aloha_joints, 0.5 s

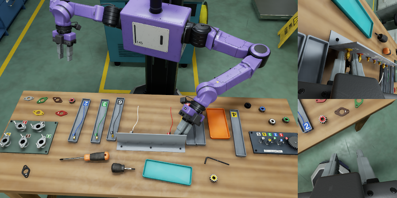R joints 130 86 81 128 -43 -119 83, 419 -330 154, 37 0 -93, 0 -100 0, 38. L joints 97 83 80 120 -103 -41 93, 577 292 40, 76 -29 -58, 23 -72 66, 15. Torso joints 565. Base. Camera 1128 357 950, -59 -22 -78, -34 94 0
[1.687, 1.445, 1.393, 2.091, -1.801, -0.716, 1.616, 0.15, 2.272, 1.495, 1.417, 2.234, -0.745, -2.081, 1.452, 0.40, 0.565, 0.000, 0.000, 0.000]

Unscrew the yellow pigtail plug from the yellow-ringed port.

[1.847, 0.803, 1.233, 1.889, -1.508, -2.150, 1.875, 0.15, 2.273, 1.495, 1.417, 2.234, -0.743, -2.083, 1.453, 0.40, 0.564, 0.000, 0.000, 0.000]
